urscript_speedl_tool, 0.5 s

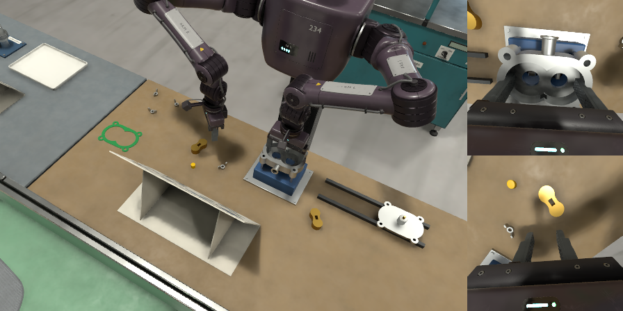R -18 995 883, 0 100 0, -28 0 96, 38. L 219 970 772, 0 100 0, -87 0 49, 100. Base. Camera 1088, 4 78 62, 100 -5 0

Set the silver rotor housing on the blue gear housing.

speedl(in_tool([0.000, 0.000, 0.000, 0.00, 0.00, 0.00]), a=5) # right
rq_move(167) # right
speedl(in_tool([0.000, 0.001, 0.017, 0.00, -0.01, 0.00]), a=5) # left
rq_move(11) # left
set_base([0.000, 0.000, 0.000])
